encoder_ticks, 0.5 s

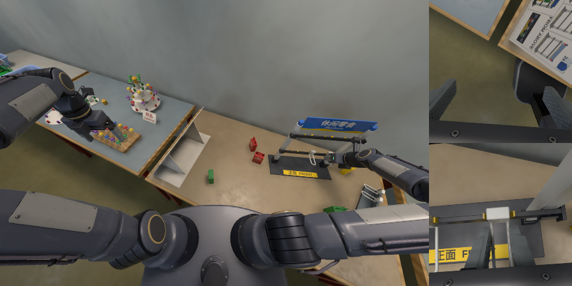R joints 85 42 43 86 -30 26 -35, 422 -617 155, 50 -5 -86, -10 -99 0, 23. L joints 18 3 -2 93 -19 78 -17, 371 410 402, 0 0 -100, 0 -100 0, 110. Torso joints 566. Base. Head 0 54. Camera 45 -1 830, 58 0 -81, 0 -100 0
3014,2530,2540,3031,1704,2343,1644,23,2253,2085,2025,3103,1831,2931,1855,110,566,0,0,2048,2049,2667

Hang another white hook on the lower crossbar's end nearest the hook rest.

3013,2532,2538,3032,1704,2341,1644,42,2253,2085,2025,3103,1831,2931,1855,110,566,0,0,2048,2050,2667
